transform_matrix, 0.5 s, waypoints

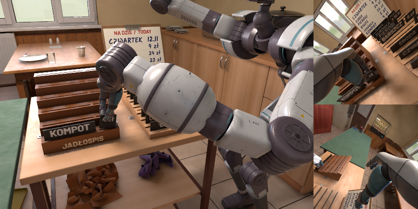R 723 -221 510, 0 0 -100, 100 0 0, 119, tips 21 -14 152, 30 130 154, 6 130 155. L 837 123 97, 18 -11 -98, -5 99 -13, 0, tips 21 -47 153, 34 -67 154, 9 -67 154. Base. Camera 889 829 454, -28 -86 -42, -95 30 1
right matrix: 0.000 1.000 0.000 0.723 1.000 0.000 0.000 -0.221 0.000 0.000 -1.000 0.510; gripper: 0.119; thumb: 0.021 -0.014 0.152; index: 0.030 0.130 0.154; middle: 0.006 0.130 0.155
left matrix: -0.982 -0.054 0.180 0.837 -0.076 0.991 -0.114 0.123 -0.173 -0.126 -0.977 0.097; gripper: 0.000; thumb: 0.021 -0.047 0.153; index: 0.034 -0.067 0.154; middle: 0.009 -0.067 0.154
base: 0.000 0.000 0.000

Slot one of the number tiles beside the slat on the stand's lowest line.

right matrix: 0.000 1.000 0.001 0.723 1.000 0.000 0.000 -0.221 0.000 0.001 -1.000 0.511
left matrix: -0.995 -0.070 0.065 0.841 -0.078 0.989 -0.125 0.125 -0.056 -0.130 -0.990 0.087; thumb: 0.024 -0.068 0.144; index: 0.031 -0.057 0.150; middle: 0.008 -0.056 0.149
